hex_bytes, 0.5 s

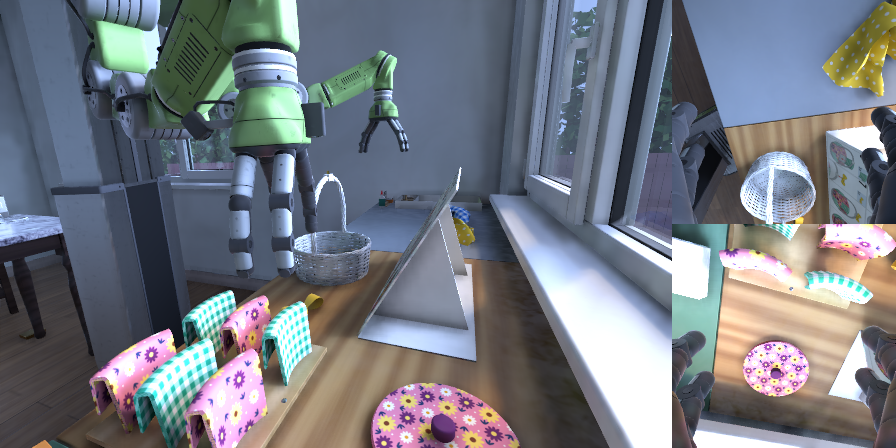R -60 94 324, 3 100 0, 9 0 100, 118, tips 18 -67 147, 18 67 147, -18 67 147, -18 -67 147. L 158 10 1082, 0 100 0, 86 0 -52, 126, tips 18 74 147, 18 -74 147, -18 -74 147, -18 74 147. Base. Camera 328, -1 24 97, 100 4 0

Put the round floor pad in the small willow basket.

498751B5A87C5FCBD355080086D7FF80071D7FF80071D7FF8008E37FF803808804800800800000800800800800800800800800800800800800800800800
